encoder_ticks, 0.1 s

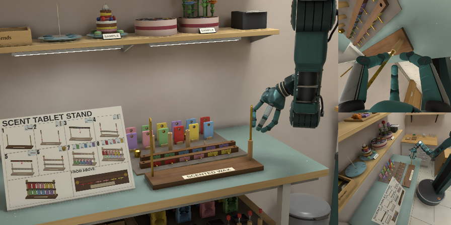R joints 59 17 92 59 -94 141, 401 -233 154, 22 45 -87, -97 -1 -25, 29, tips 0 -23 153, 20 11 152, -20 12 153. Torso joints 743. Base. Camera -502 1053 667, 71 -65 -28, -68 -73 -3
2720,2244,3099,2721,980,3647,29,0,-23,153,20,11,152,-20,12,153,743,0,0,2048

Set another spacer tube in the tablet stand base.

2717,2247,3093,2719,984,3646,29,0,-23,153,20,12,152,-20,12,153,743,4,0,2041
